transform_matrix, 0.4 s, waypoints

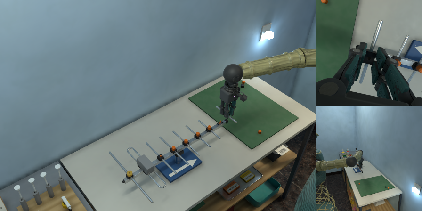R 689 -239 1007, 0 -1 -100, 20 98 -1, 21. Base. Camera 50 966 2231, 50 -55 -67, -74 -67 0
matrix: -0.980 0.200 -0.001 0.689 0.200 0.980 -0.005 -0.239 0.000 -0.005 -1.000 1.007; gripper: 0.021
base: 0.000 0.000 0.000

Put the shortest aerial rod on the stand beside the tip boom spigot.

matrix: -0.980 0.200 -0.001 0.697 0.200 0.980 -0.003 -0.235 0.000 -0.003 -1.000 0.995; gripper: 0.000
